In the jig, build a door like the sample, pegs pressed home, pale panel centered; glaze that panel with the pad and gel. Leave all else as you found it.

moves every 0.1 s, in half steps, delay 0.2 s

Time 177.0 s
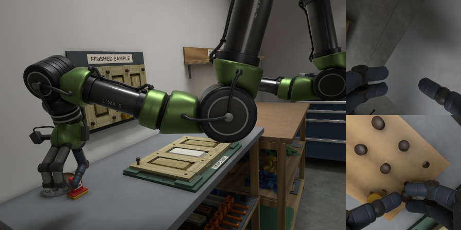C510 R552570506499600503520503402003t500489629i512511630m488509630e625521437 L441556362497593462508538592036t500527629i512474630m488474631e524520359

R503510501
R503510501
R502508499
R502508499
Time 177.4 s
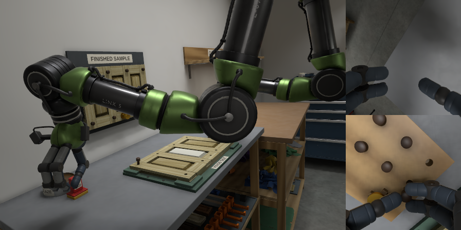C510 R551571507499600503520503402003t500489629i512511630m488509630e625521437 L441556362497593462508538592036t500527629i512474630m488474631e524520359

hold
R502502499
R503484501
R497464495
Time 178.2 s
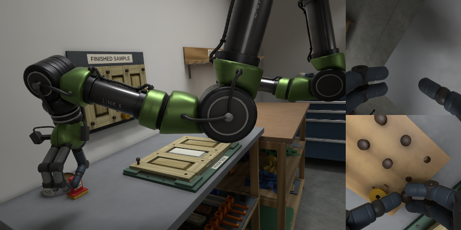C510 R548567505499600503520503402003t500490629i512510630m488509630e624522440 L441556362497593462508538592036t500527629i512474630m488474631e524520359

R372496404497500499500
R370498401
R370498401
R370498401
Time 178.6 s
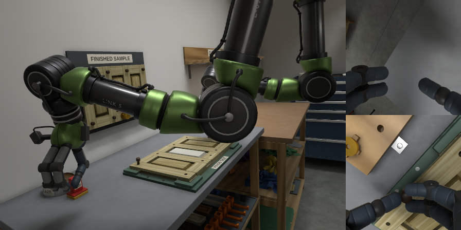C510 R528565490500600503520503402003t500490629i512510630m488509630e611523448 L441556362497593462508538592036t500527629i512474630m488474631e524520359

R371498403
R371498403
R371498403496500501500
R376498407
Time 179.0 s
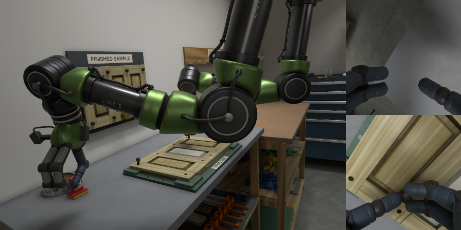C510 R504565472500600503520503402003t500490629i512510630m488509630e591522449 L441556362497593462508538592036t500527629i512474630m488474631e524520359

R396500422
R424504442
R459504467
R484502487
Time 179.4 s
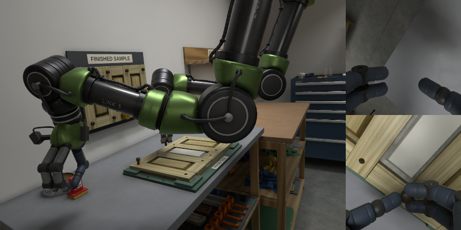C510 R485565458500600502520502402003t500490629i512510630m488509630e575517446 L441556362497593462508538592036t500527629i512474630m488474631e524520359

hold
hold
hold
R501506509
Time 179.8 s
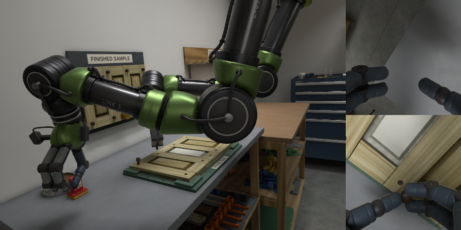C510 R480566454500600501520501402003t500490629i512510630m488509630e569515445 L441556362497593462508538592036t500527629i512474630m488474631e524520359

R500514514
R501518516
R502518511
R503514505
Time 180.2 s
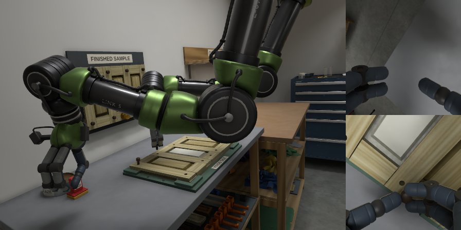C510 R479567455500600501520501402003t500490629i512510630m488509630e569515445 L441556362497593462508538592036t500527629i512474630m488474631e524520358

R504512502
R503510501
R503508501
R502508499
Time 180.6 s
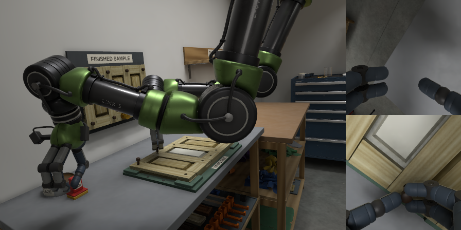C510 R479570456500600501520501402003t500490629i512510630m488509630e569515445 L441556362497593462508538592036t500527629i512474630m488474631e524520358

R503506501
R503506501
hold
hold
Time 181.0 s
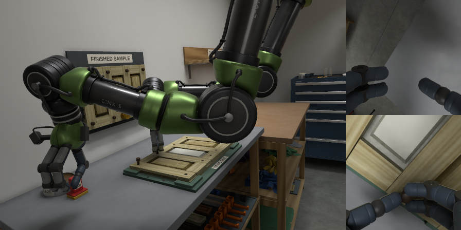C510 R479571456500600501520501402003t500490629i512510630m488509630e569515445 L441556362497593462508538592036t500527629i512474630m488474631e524520358

hold
R503500501
R503498501
hold
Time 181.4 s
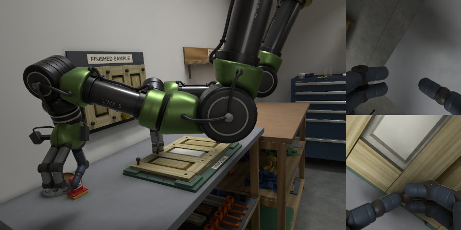C510 R479572456500600501520501402003t500490629i512510630m488509630e569515445 L441556362497593462508538592036t500527629i512474630m488474631e524520358

hold
Rt500502499i500499499m500498499
Rt500500499i500499500m500499500
Rt500498500i500501500m500502500
Rt500497500i500503500m500503500
Rt500496500i500504500m500505500
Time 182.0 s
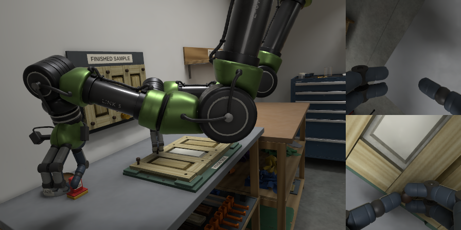C510 R479571456500600501520501402004t500489629i512510630m488509630e569515445 L441556362497593462508538592036t500527629i512474630m488474631e524520359

Rt500496500i500505500m500505500
Ri500503500
hold
Rt500499500
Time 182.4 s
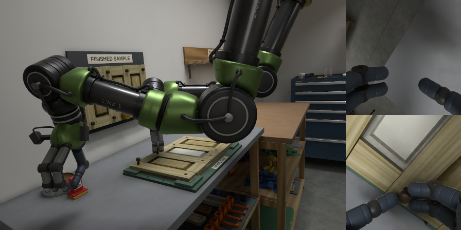C510 R479572456500600501520501402013t500484629i512514630m488514630e569515445 L441556362497593462508538592036t500527629i512474630m488474631e524520358

Rm500501500
R503496501
R503494501
R503486501i500501500
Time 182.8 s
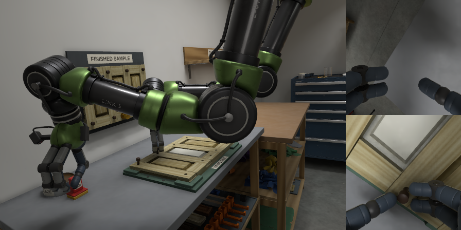C510 R479571456500600501520501402015t500483629i512515630m488516630e569515445 L441556362497593462508538592036t500527629i512474630m488474631e524520358

R503480501
R503474501
R503474501
R503478501
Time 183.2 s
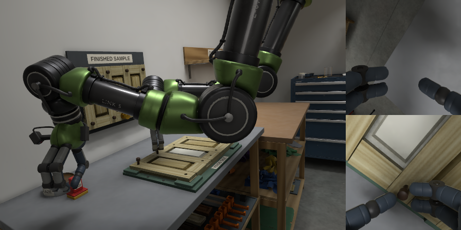C510 R479569456500600501520501402016t500483629i512516630m488516630e570515445 L441556362497593462508538592036t500527629i512474630m488474631e524520358

hold
hold
hold
hold
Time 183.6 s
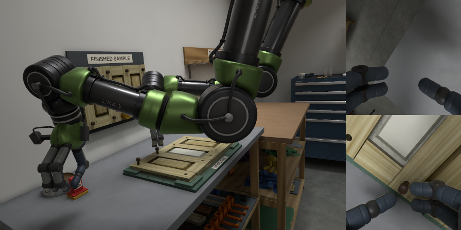C510 R479566456500600501520501402016t500483629i512516630m488516630e569515445 L441556362497593462508538592036t500527629i512474630m488474631e524520358

R522490512
R545482525
R578486547501502502500
R606494562503504501500
R625504573
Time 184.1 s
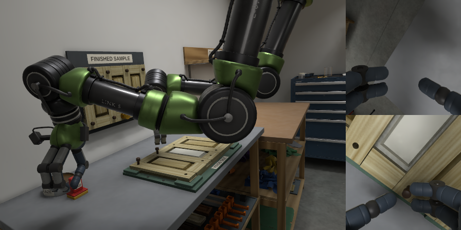C510 R485564460499600501520501402016t500483629i512516630m488516630e575517447 L441556362497593462508538592036t500527629i512474630m488474631e524520358

R630506575503504501500
R632510576503504501500
R629510576
R629510576504504499500
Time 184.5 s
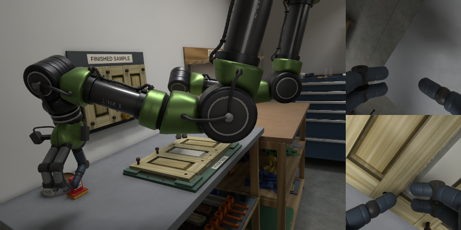C510 R504565471499600502518503402016t500483629i512516630m488516630e591522449 L441556362497593462508538592036t500527629i512474630m488474631e524520359

R630508575
R630508575504504499500
R632508576
R629510576504504499500
